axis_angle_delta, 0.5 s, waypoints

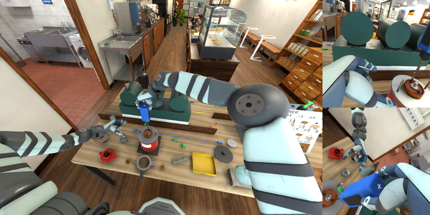R 511 168 1160, 1 1 -100, 8 100 1, 35, tips 13 16 104, 20 64 105, 6 64 105, -8 32 49. L 464 298 1015, 15 -85 -50, -98 -18 1, 49, tips 12 3 104, 13 -81 105, 5 -37 62, -8 -33 55. Base. Head 10 45. Camera 133 17 1563, 70 12 -71, 17 -98 0

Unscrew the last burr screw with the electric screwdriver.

right position: -0.1 -0.1 0.7; rotation: -0.61 0.79 0.09 0.5; gripper: 2.0; thumb: 0.4 4.0 -1.7; index: -0.2 -2.2 -0.6; middle: -0.1 -2.1 -0.8; ring: 0.0 0.0 0.0
left position: 0.1 0.0 -0.1; index: 0.0 0.0 0.0; middle: 0.0 0.0 -0.1; ring: 0.0 0.0 0.0
base: 0.0 0.0 0.0
